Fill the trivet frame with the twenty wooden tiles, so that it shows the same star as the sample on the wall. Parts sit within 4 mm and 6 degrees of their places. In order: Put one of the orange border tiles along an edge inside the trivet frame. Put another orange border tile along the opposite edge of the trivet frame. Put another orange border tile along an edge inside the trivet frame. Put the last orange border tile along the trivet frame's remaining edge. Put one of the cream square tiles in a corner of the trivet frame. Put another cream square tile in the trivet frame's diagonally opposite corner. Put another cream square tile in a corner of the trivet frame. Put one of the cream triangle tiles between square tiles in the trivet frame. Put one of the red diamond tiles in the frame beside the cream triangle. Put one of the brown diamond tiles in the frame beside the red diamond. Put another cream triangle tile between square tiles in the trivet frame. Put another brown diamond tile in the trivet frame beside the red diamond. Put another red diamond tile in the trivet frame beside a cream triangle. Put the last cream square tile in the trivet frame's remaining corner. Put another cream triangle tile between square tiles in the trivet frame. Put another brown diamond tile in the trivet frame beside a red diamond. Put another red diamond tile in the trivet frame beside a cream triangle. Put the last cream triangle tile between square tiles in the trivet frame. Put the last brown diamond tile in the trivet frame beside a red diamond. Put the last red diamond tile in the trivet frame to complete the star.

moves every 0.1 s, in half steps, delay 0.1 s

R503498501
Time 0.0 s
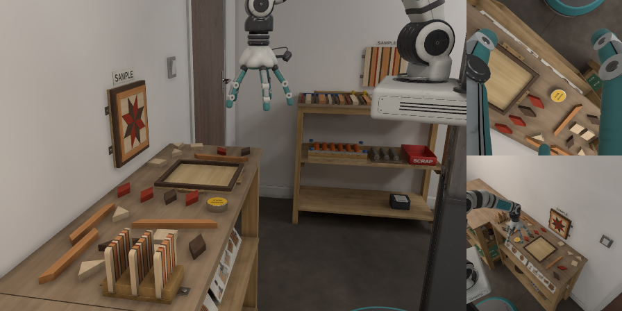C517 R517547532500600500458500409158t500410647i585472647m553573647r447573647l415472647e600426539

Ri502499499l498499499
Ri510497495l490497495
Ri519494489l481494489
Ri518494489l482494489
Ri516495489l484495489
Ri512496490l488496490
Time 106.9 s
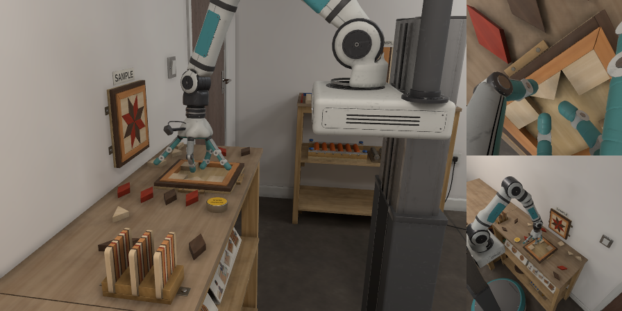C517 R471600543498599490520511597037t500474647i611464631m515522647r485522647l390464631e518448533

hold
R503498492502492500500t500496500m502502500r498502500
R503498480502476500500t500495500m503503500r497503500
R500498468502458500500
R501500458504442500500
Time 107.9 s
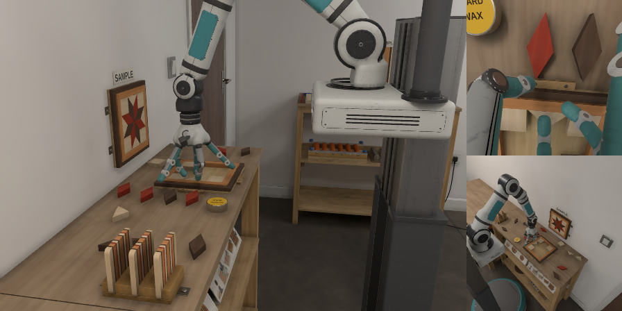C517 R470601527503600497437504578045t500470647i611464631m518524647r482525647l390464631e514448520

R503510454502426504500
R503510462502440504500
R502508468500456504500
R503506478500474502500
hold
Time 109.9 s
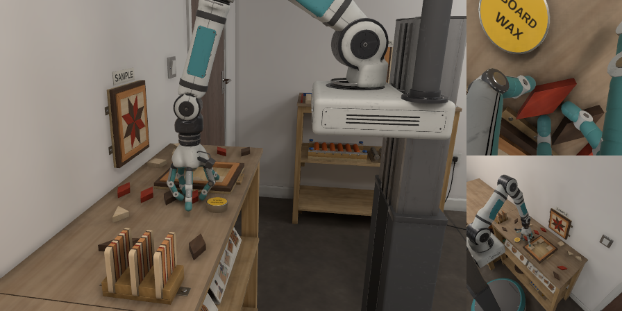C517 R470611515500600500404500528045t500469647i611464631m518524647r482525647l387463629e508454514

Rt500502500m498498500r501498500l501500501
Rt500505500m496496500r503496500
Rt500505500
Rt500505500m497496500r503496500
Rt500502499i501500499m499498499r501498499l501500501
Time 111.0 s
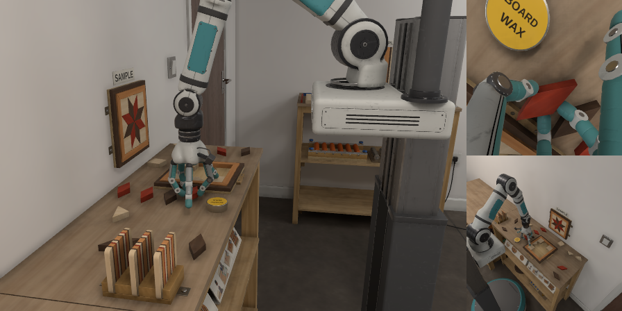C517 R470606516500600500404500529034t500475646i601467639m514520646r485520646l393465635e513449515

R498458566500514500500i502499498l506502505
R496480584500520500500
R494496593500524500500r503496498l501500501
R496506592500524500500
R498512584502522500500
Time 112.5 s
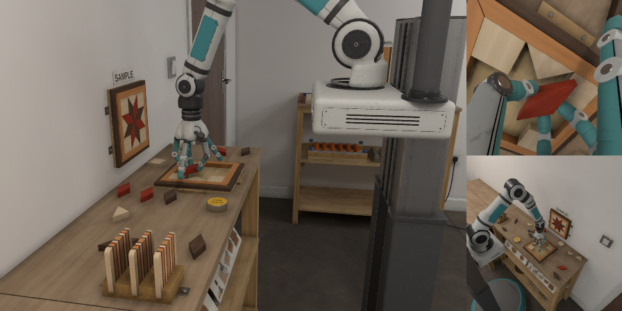C517 R468602552500600500417500556034t500475646i598468641m514520646r485520646l399467639e515451535

R502514498
R504510500
R502508498
R500506498
R500502498
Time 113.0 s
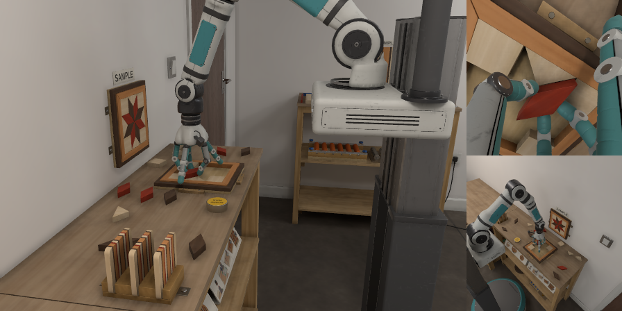C517 R468606551501600501417500556034t500475646i598468641m514520646r485520646l399467639e513454534

hold
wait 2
Rt500502499i502499499m499498499r501498499
Rt500501500i501500500m500499500r500499500l499500500
Rt500499500m500501500r500501500
Rm501501500r499501500
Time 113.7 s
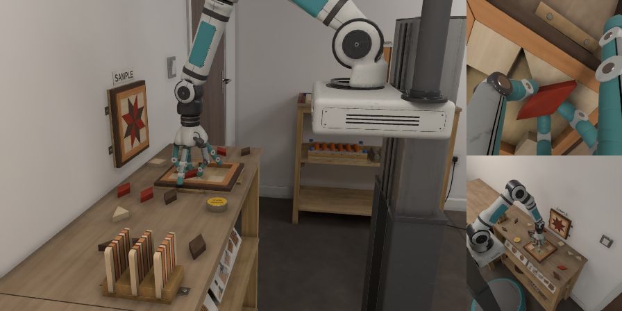C517 R468606551501600501417500556034t500475646i598468641m514520646r485520646l399467639e512454534

Rt500499500m501501500r499501500
Rt500499500i502499499m501502500r499501500
Rt500497500m503503500r498503500l501500501
Rm502503500
Rr499502500l500500501
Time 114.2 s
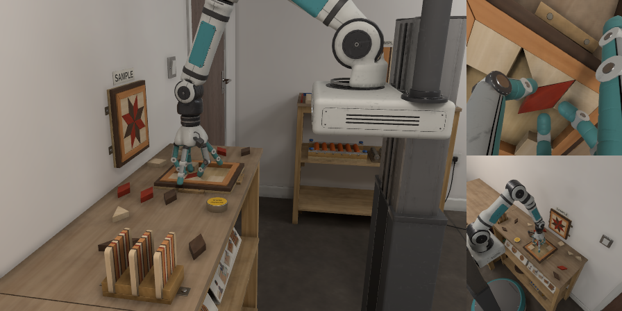C517 R468606551501600501417500556039t500473647i598468642m516522646r484522646l399467639e512454534

hold
R502494500l499500499
R502486500
R502474500i506498496l494498495
R502464502i509497493l492497494
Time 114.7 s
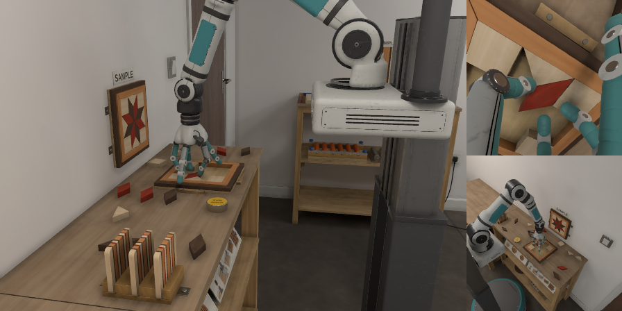C517 R468604551501600501417500556043t500471647i599468640m517524646r483524646l401468641e514452534

R502470502t500499500i511497491
R502484500i507498494m501500500r500501500l489496490
R502496500i506498494l493498494
Rl494498494
Ri503499497l496499496
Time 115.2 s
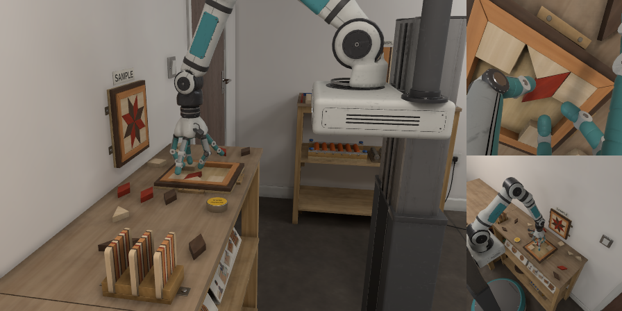C517 R468600551501600501417500556044t500470647i610464631m518524646r483524647l392464633e516449533

R499498490500498500500l496499496
R492498472500492500500l498500498
R483498451500484500500
R476500435500474500500l495499496
R471502426498468500500
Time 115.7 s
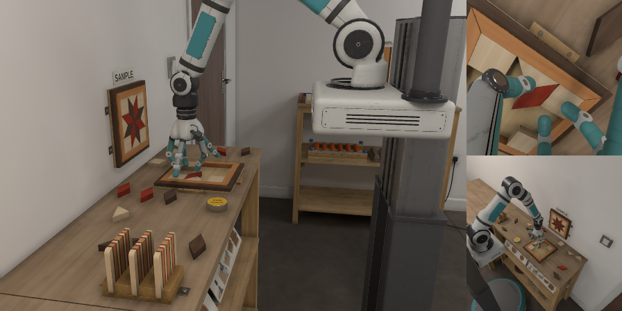C517 R465600543501600501412501548044t500470647i612464629m518524646r483524647l393465634e515449530

R471506422498464502500
R473510424498466502500
R475512430500468502500
R478512439500474502500l498499498
R483512453498482500500
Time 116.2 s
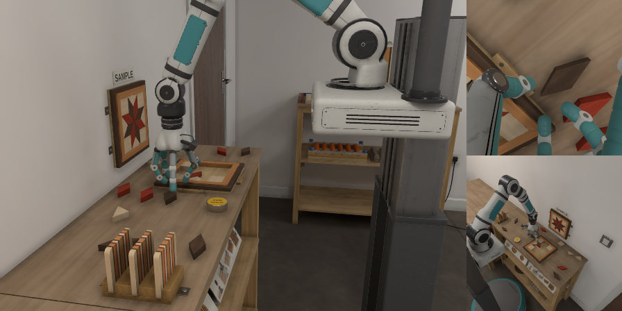C517 R456603522500600501401500517044t500470647i612464629m518524646r483524647l388464630e509453517

R488508471498490500500
R497504488
R502500498
hold
hold
R502512502
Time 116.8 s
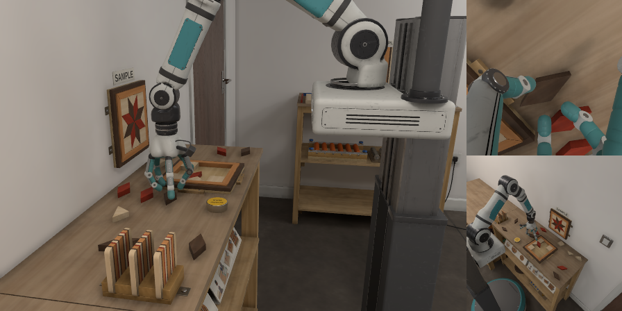C517 R455605517500600500401500512044t500470647i612464629m518524646r483524647l387463629e508455514

R502526504
R502528504
R502522502
R502514500
R502508500
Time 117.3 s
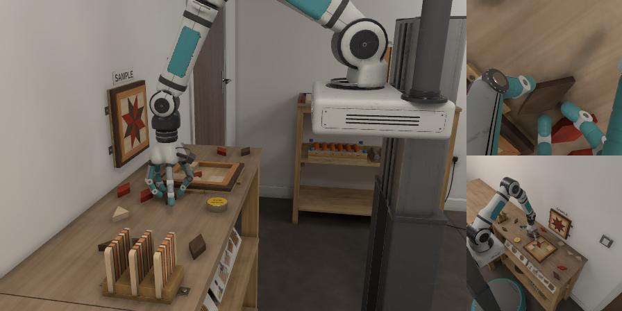C517 R454610518500600500401500513044t500470647i612464629m518524646r483524647l387463629e505458515

R502502502
hold
Rl499499499
Rl501500500
Rt500502500m499499500r501499500
Rt500505500m497497500r503496500
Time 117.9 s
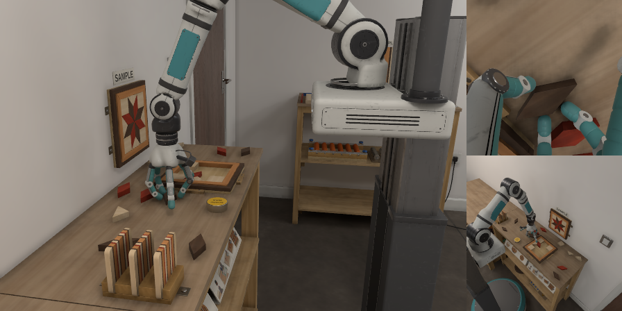C517 R455611518500600500401500513044t500470647i612464629m518524646r483524647l387463629e504459515

hold
Rt500505500m497497500r503496500
Rt500504500m497496500r502496500
Rt500503499i500500501m499498499r501498499l500500501
Rt500505497i497501503m498497498r503496497l502501502
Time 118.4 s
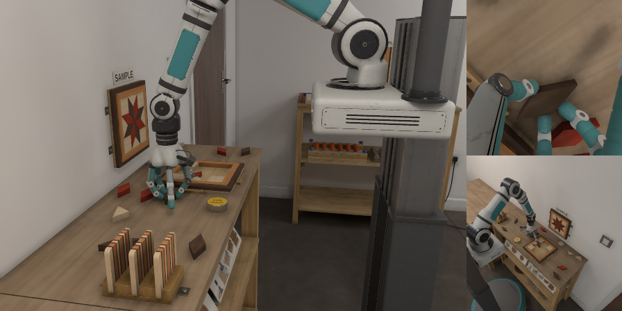C517 R455611518500600500401500513035t500475647i612464629m515521647r485521647l388463629e504459515

Ri494502505l505502504
R502496502t500506497i494502505m497496498r503495498l506502505
R502480502t500506498i494502505l506502505
R506460506i494502505l506502505
R515444519498496500500i494502505l506502505
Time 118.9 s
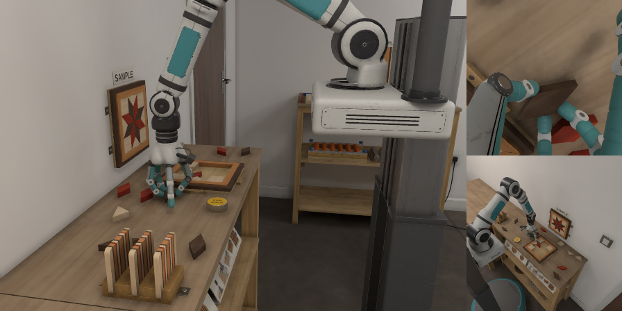C517 R455607518500600500401500513034t500476646i605466636m514520646r486520646l393465634e506456515

R526438536498492500500i494502504r503495498l506502504
R542454557498486498500i494502504l506502504
R551476575498478496500l506502504
R556496582500474494500i495501503
R556506580500474494500l504501503
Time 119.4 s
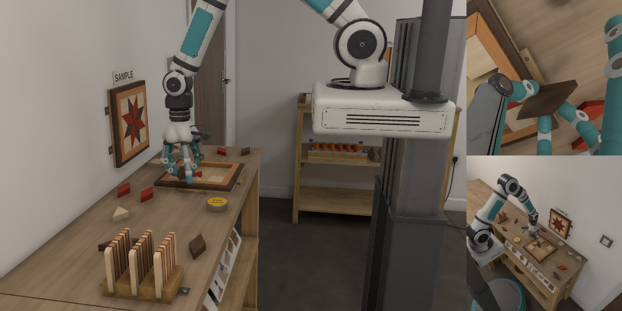C517 R464598531502600499400502499034t500476646i598468641m514520646r486520647l401468639e514448521

R553514573500478494500l505501503
R546518563500482496500
R535516548500486498500
R526512534500492498500
R515506519
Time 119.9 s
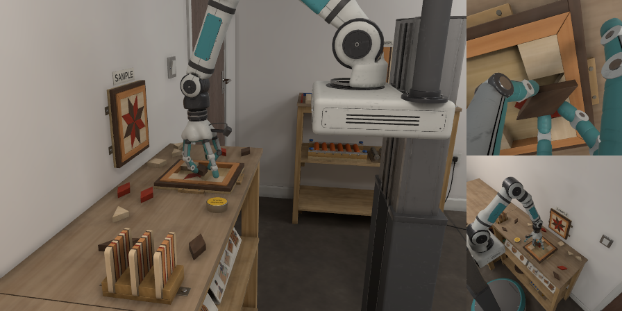C517 R476602549506600498402505481034t500476646i595469643m514520646r486520647l406469642e516449534

hold
hold
hold
R500504500501498492500
R498512500503496486500
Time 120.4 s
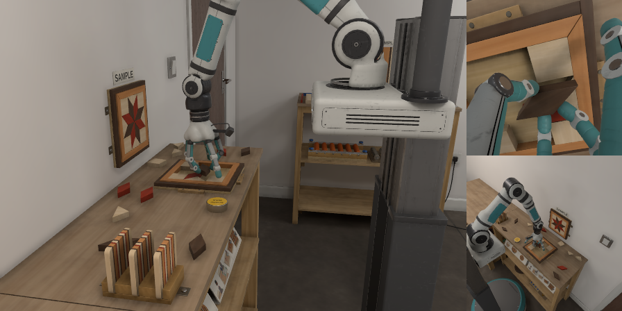C517 R477603550507600499402506481034t500476646i595469643m514520646r486520647l406469643e516449534

R496514500501498490500
R498512500
R500506504
R498500506
R502500502501500508500
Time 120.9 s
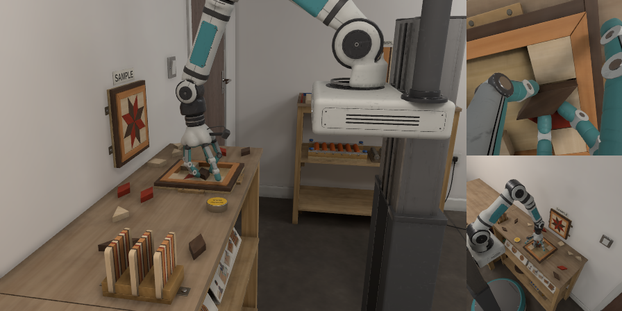C517 R476606550513599500403513480033t500476646i595469643m514520646r486520647l406469643e513453534

R504502498503500514500
R508502497503500516500
R508502497503500514500
R506500498503500508500
hold
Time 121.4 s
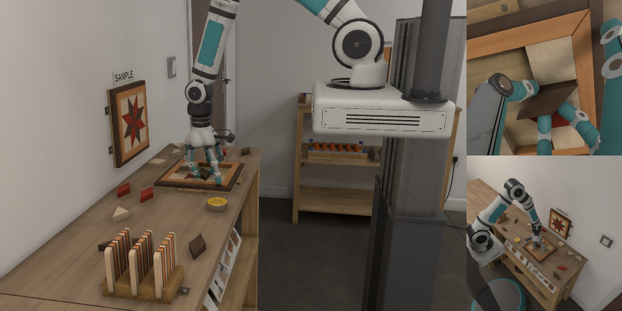C517 R477606549502600502402502480033t500476647i595469643m514520646r486520647l406469643e515451534

hold
hold
Rt500503499m499498500r502498499
Rt500501500m500499500r500499500
Rt500499500m500501500r500501500
Rm501501500r499501500
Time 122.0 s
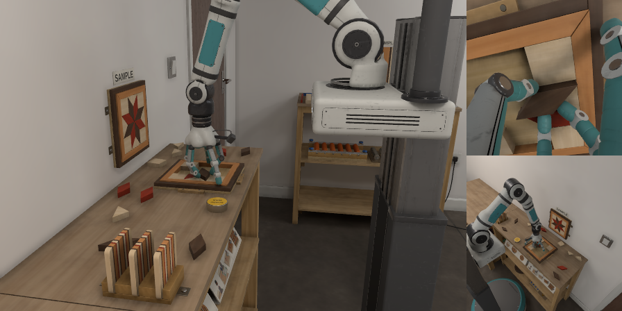C517 R477606549502600502402502480034t500475647i595469643m515520646r486520647l406469643e515451534

Rt500499500m501502500
Rr499501500
Rt500497500m502503500r498503500
Rt500497499m503504500r497503500
Rr498502500
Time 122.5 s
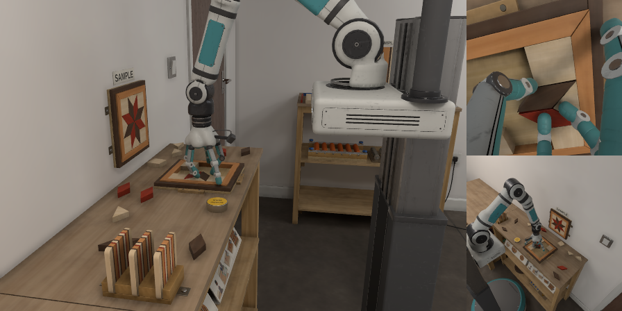C517 R477606549502600502402502480039t500472647i595469643m516522646r484522647l406469643e515451534

Rm501501500
R502494502
R502486502
R502476500i507498495l492498495
R502466500i512496492l488497492
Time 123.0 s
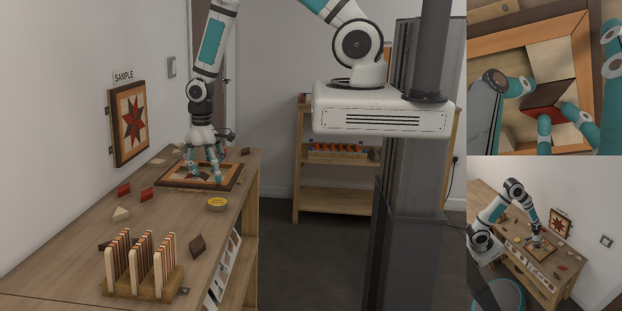C517 R477605549502600502402502480043t500471646i595469643m517524646r483523646l406469643e516450534

R502470500i513496491l487496492
R502484500i511497491l490497493
Ri507498494l492497494
Ri505499495
hold
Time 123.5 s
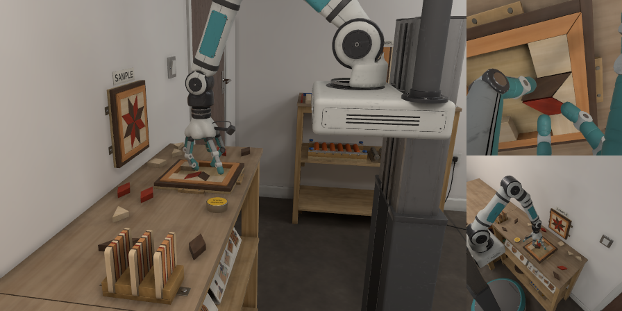C517 R476600549502600502402502480043t500471646i611464631m517524646r483523646l391464633e519446532

Rl496499496 B500497500
B500487500
B500472500
R505500508498500502500l496499497 B500458500
Ri500500501 B500448500
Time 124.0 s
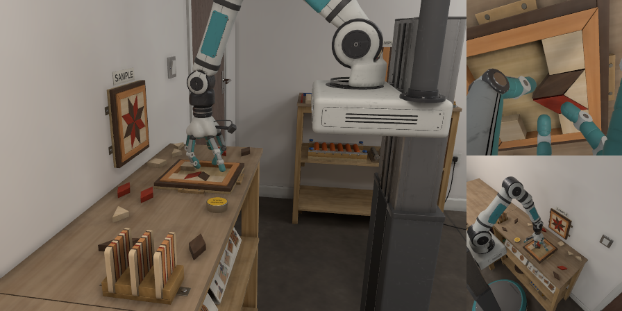C517 R478600556502600503402502480043t500471646i612464629m517524646r483523646l390464632e520446538

Rl498499498 B500442500
Ri500499500 B500440500
B500442500
B500448500
Ri503500498 B500457500
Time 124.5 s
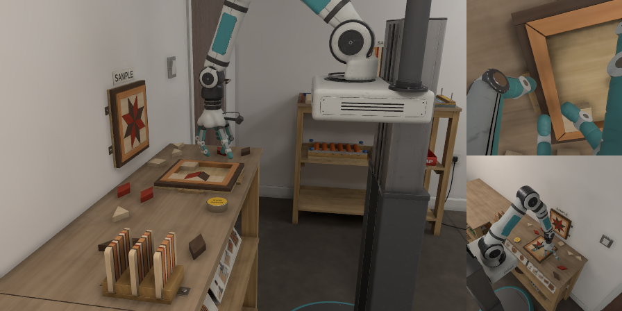C517 R484600591501600502402501480043t500471646i610464632m517524646r483523646l387463629e526446573

Ri504499496 B500468500
Ri503500497 B500482500
Ri501500499
hold
hold
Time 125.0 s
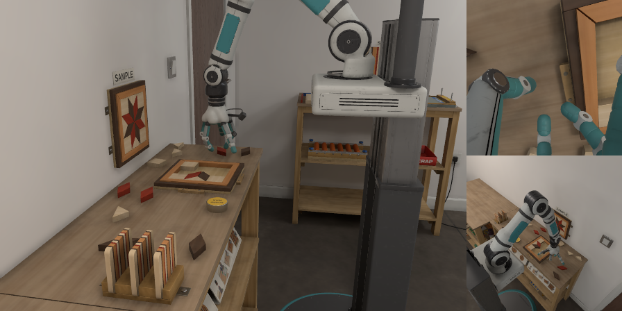C517 R486600599501600502402501480043t500471646i613463629m517524646r483523646l387463629e528446582

hold
hold
R502498504
hold
hold
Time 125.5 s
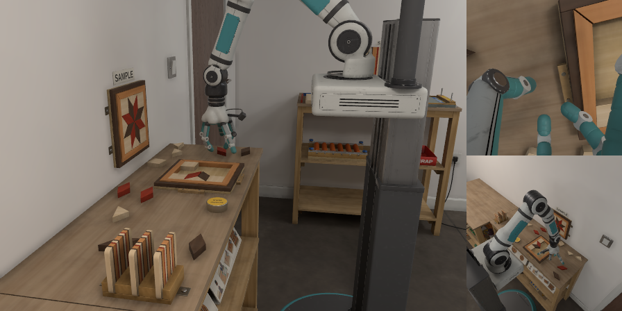C517 R486600599501600502402501480043t500471646i613463629m517524646r483523646l387463629e528446582

hold
R493496482500490500500t500502500m499498500r501498500
R481494461500480500500t500501500m500499500r501499500
R468490436500464500500t500504498i496501504m498497499r503497498l502501502
R458488419500450500500t500501500i499500500m499499500r501499500l500501500
R451488403498434500500r501499500
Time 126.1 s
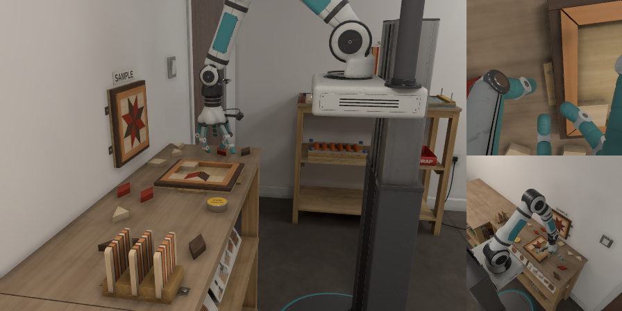C517 R481599591501600502406502465040t500472646i613464629m517523646r484522646l387463629e526446577

R447490391498420500500t500503499i499500501m499498499r502498499l501500501
R442492388498410500500t500500501i503499497m500499501r500500501l499499499
R442492390498406500500t500501500i503499497m499499500r501499500l501500500
R445496393498404500500t500498501i503499497m501501501r499501501l499500499
R447498395498404500500i504499497m500500501
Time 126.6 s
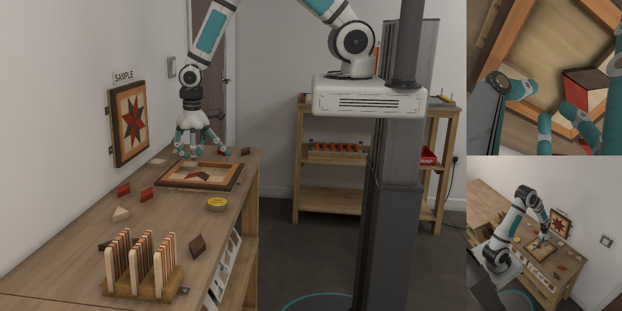C517 R465597559500600502464502407036t500474646i610464632m516521646r485521646l389464631e521450558

R447500395498402500500
R447502397498402500500i502499498l497499497
R447504397498402500500t500501500
R445506395498402500500
R445508393498404500500
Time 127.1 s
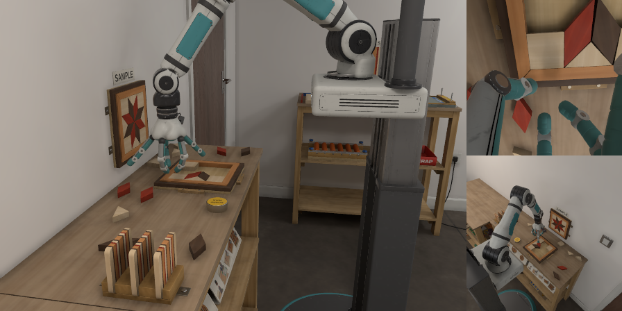C517 R451598534500600501545501411037t500473646i613463629m516522647r485521646l389464631e516457546

R445510391498406500500
R442514390498410500500
R445516391498418500500
R452516405498432502500
R461512422498448502500
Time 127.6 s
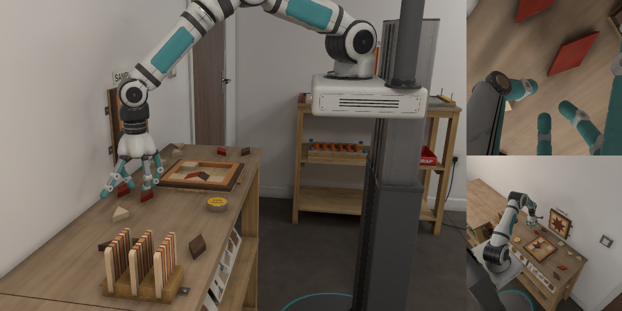C517 R434602501501600501598499482037t500474646i613463629m516522647r485521646l389464631e509479529

R470508444498464502500
R479506459498478500500
R491502481500490500500
hold
R502496502498500502500
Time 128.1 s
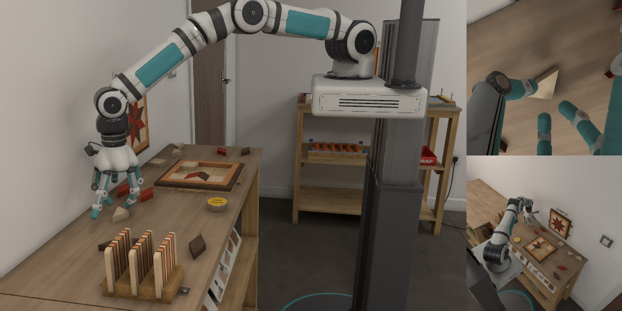C517 R427604489501600501600499506037t500474646i613463629m516521647r485521646l389464631e508490525

hold
R502498502
R502502502
R502512502
R500524502
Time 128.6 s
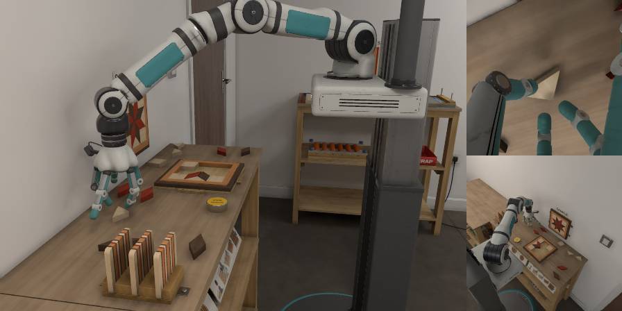C517 R427605489500600500600500506037t500474646i613463629m516521647r485521646l389464631e508491525

R500526502
R502522502
R504514502
R504508502
hold
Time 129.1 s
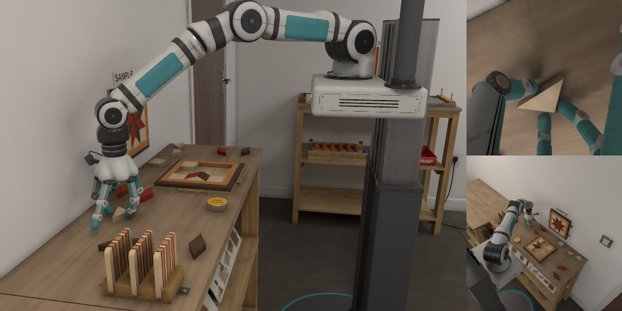C517 R427611489500600500600500506037t500474646i613463629m516521647r485521646l389464631e507495525

hold
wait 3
R502496504
hold
hold
hold
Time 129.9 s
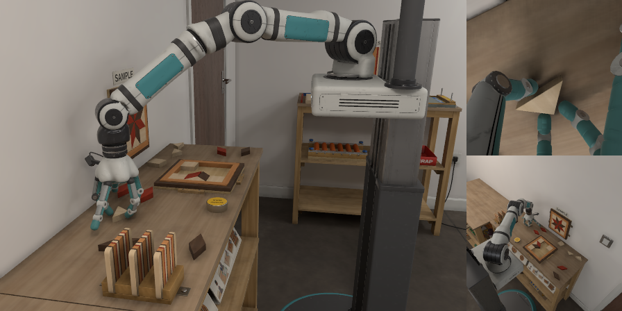C517 R427611489500600500600500506037t500474646i613463629m516521647r485521646l389464631e507495525

Rt500502500m497496499r502497500l498499498
Rt500504500m496495499r503496500
hold
Rt500504500m497496500r503496500
Rt500504500r502497500
Rt500501499m499499499r501498499
Rt500504497i498501502m498497497r503496497l502501502
Ri494502505l505502505
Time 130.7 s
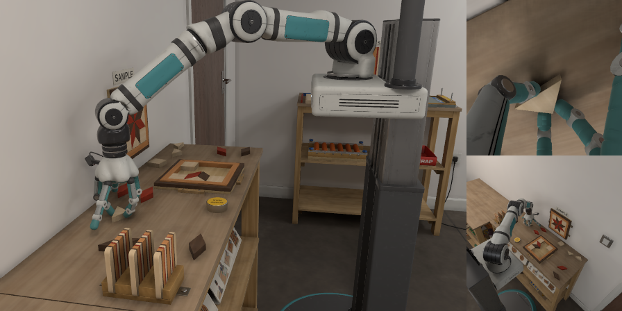C517 R427611489500600500600500506027t500478647i613463629m512517647r488517647l388464630e507495525

R504488504t500506498i493503506m497496498r503496498l507502506
R506470506i494502505m497497499l507502506
R512460525500502500500i494502505
R524462555500504502500t500505498i494502505l504501503
R535470580500506502500i494502504m497496498
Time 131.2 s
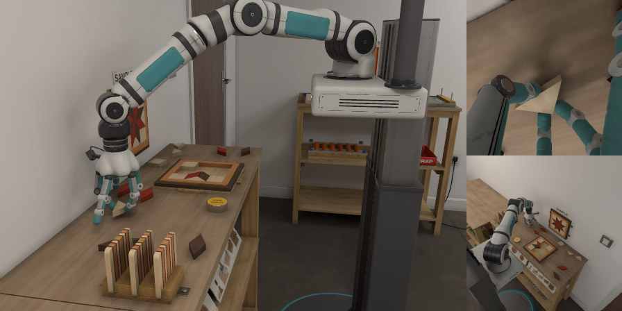C517 R428606492500600500600500505026t500479646i604466637m512516646r488517647l395466637e508485527

R540474594500508502500i497501502
R543478599500510500500l502501501
R543480599500512502500i498501501l502501501
R543484599500512502500l503501502
R543486599502512502500i497501502l504501502
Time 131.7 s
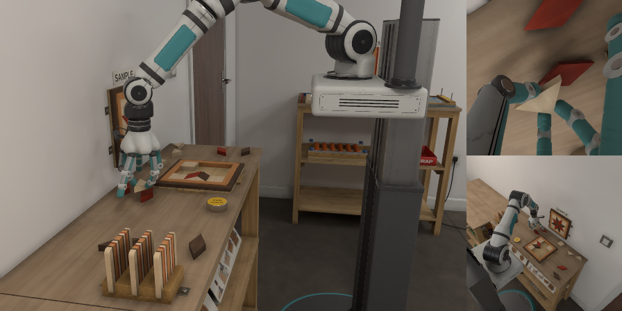C517 R439600518497600500600503496026t500479646i599468640m512516646r488517647l400468639e512465540

R543490599502512502500i497501502l504501502
R543496599500510502500
R543502599500510502500r504496498l504501502
R541506599502510502500
R540508594502510502500
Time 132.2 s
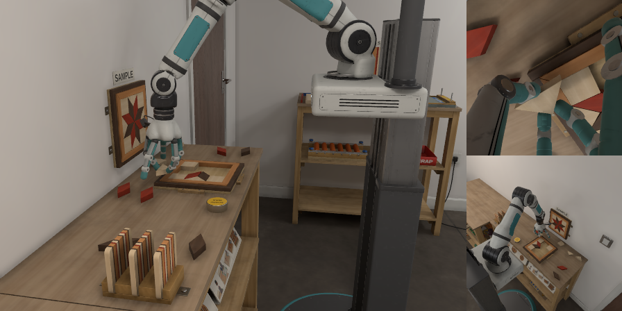C517 R449599542495600500599505487026t500479646i596469642m512516646r488517647l404469642e515457551

R536510584500508502500
R529508568500506502500
R524506553
R516504533502502500500
R509502515
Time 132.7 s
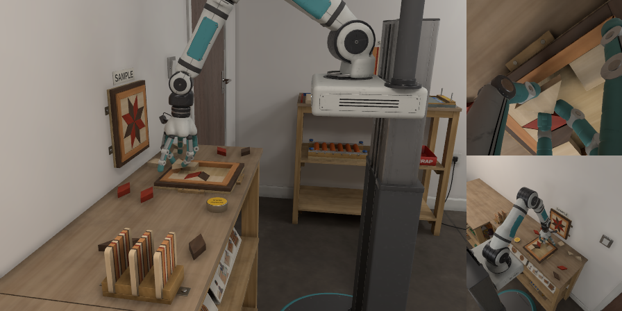C517 R457602562494600501598506481025t500479646i595469642m512516646r488517647l406469643e517454561

hold
hold
hold
hold
R504506502498500506500
R506516502499502514500
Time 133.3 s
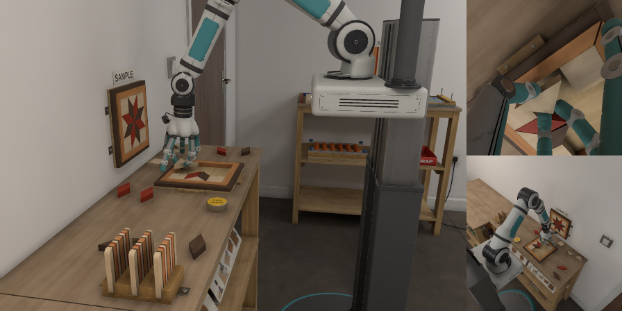C517 R458602564494600501598506480025t500479646i595469642m512516646r488517647l406469643e517454562

R510518503501502522500
R512514501506500528500
R508510499503500522500
R506506498501500512500
R502504502500500506500
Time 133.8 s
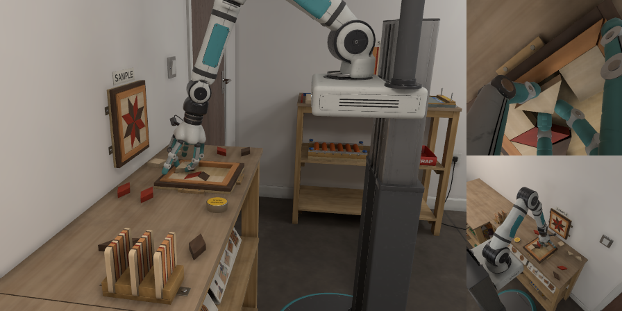C517 R459607564476597503595524480025t500479646i595469642m512516646r488517647l407469643e517453561

hold
R502498502
hold
hold
Rt500503498m497498498r502497498
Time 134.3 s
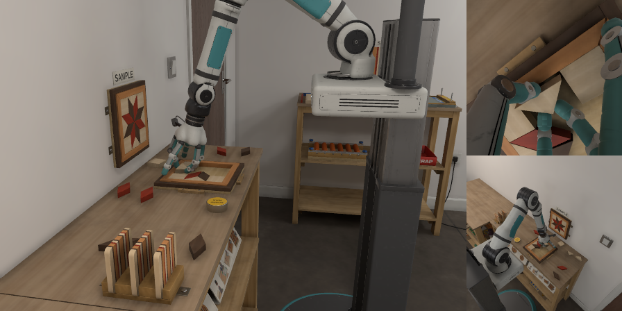C517 R459607564474596503594526480025t500479646i595469642m512516646r488517647l407469643e517453561

Rt500501499m499499499r501499499
Rt500499500m500501500r500501500
Rm501501500r500501500
Rt500499500r500501500
Rt500499500m501501500r499501500
Rt500497500m502502500r498503500
Ri503499498m502503500l496499498
